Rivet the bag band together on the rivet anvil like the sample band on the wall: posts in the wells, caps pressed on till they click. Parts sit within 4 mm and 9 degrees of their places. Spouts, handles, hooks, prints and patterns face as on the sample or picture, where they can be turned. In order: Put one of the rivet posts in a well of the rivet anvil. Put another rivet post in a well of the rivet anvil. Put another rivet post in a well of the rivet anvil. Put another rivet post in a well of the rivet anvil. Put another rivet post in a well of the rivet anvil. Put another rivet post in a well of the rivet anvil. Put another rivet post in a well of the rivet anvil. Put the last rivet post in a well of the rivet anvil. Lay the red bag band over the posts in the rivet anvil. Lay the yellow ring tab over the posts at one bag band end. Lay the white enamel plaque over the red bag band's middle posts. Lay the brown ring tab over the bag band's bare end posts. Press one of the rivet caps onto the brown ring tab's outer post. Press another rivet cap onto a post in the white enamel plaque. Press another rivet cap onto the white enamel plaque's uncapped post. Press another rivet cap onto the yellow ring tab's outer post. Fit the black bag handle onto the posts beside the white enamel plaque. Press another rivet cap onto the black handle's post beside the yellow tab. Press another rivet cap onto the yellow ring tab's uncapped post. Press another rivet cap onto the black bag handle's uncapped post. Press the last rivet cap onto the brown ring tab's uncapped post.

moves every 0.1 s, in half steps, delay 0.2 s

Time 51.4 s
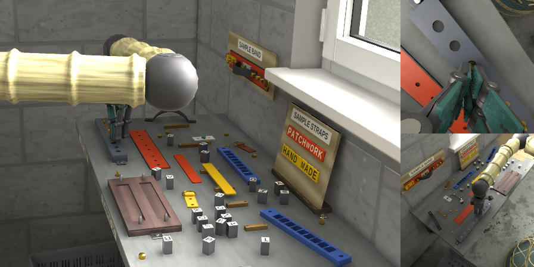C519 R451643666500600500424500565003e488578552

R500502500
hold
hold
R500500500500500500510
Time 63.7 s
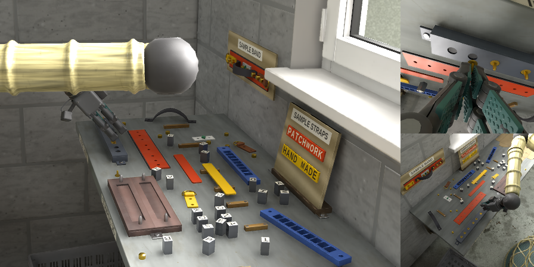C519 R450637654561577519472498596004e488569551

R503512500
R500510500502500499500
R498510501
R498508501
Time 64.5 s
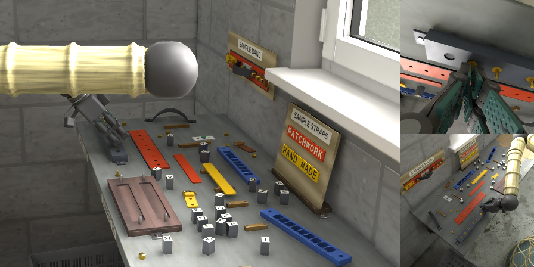C519 R451641654561576520472498596004e488571551

R500500500
R500502500
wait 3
R498500501500500500510
R498500501500500500507
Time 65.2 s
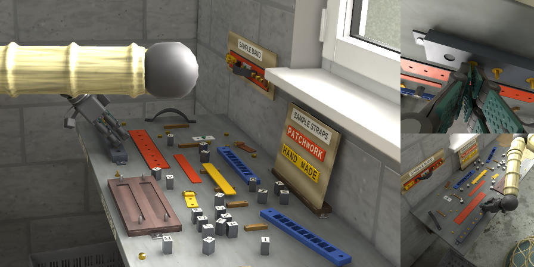C519 R451642654561576520472498596004e488572551

hold
hold
R500490500
R499474498
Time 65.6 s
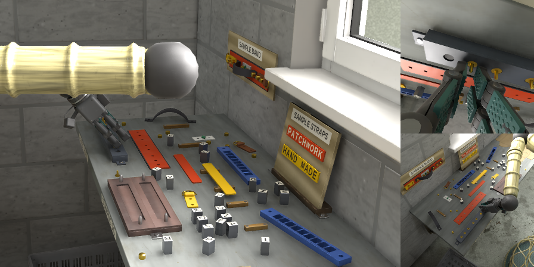C519 R451642654561576520472498596013e488572551

R498466487497500507500e501486473
R498468465494500519500
R504480446492500530505
R514492436490500534500
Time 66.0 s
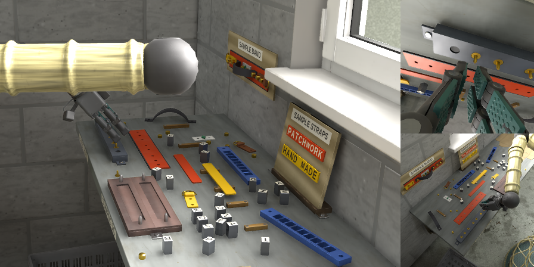C519 R451636650557580518472498596013e488569545

R519502433488500535500e486502393
R524506432488500535500e482508393
R524506432491500536500e477508394
R524506432491500536500e474508403
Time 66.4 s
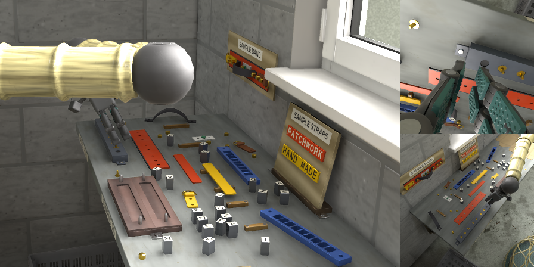C519 R454635638537592512472498596018e486567528

R522508434490500534500e474508411
R521516436488500532500e475514430
R519518447491500528500e479514449
R514518464494500519500e486510466
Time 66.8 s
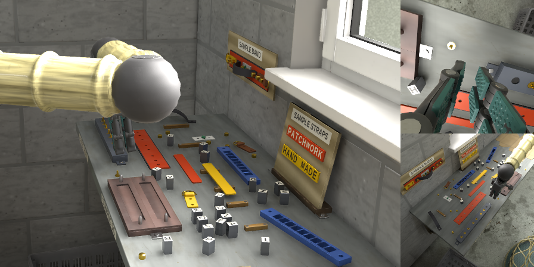C519 R459637623512599505473498596018e481569506

R505516479495500511500e493510483
hold
hold
hold
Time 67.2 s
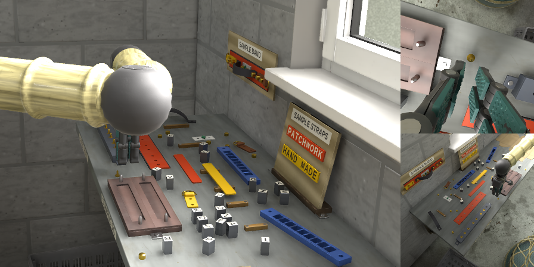C519 R461641616499600501473499596018e477572498

hold
R498508501
R497518500499500498500
R496522501
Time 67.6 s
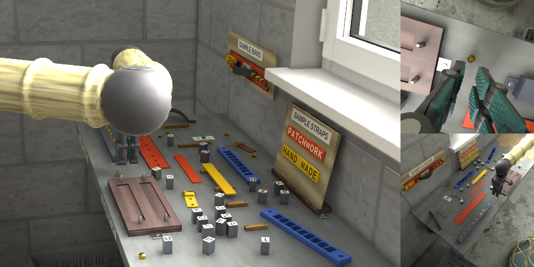C519 R461641616500600501473499596018e477572498

R496520501
R498522501
R498526501
R498520501e501514502
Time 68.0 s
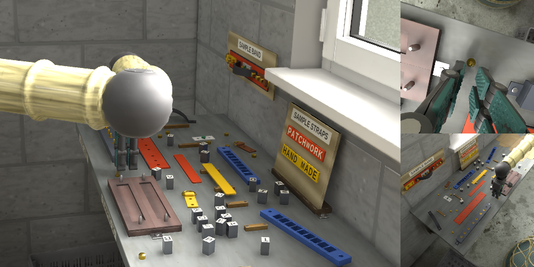C519 R461646616500600500473500596018e478573498

R500508500e500510500
Re497506500
R500500500
R500500500500502500482
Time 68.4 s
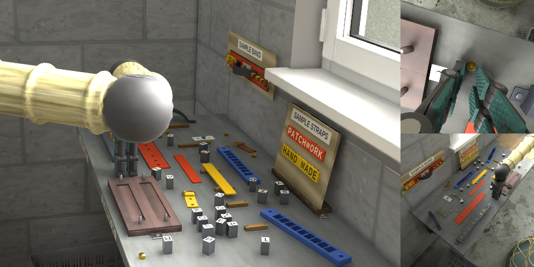C519 R461649616500600500473500596018e478576499

hold
R498500501500500500500
hold
hold
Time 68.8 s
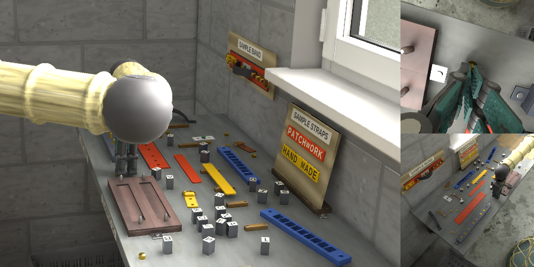C519 R461649616500600500474500596004e478576499

R500500500
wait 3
R498484501
R499466506
R499448527
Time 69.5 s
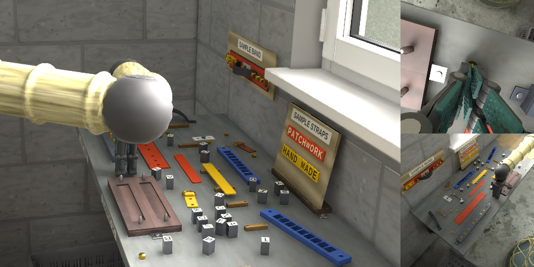C519 R461649616500600500473500596003e478576499

R497444551e519476552
R495462577e527484581
R493484595e531490600
R492498601e529500604
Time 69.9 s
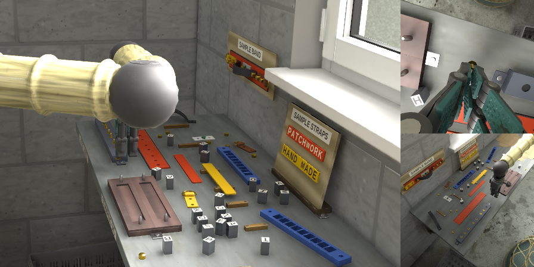C519 R460638624500600500473500596003e480571504

R495502594e522504594
R496512568e514508569
R498516543e507510541
R498510518
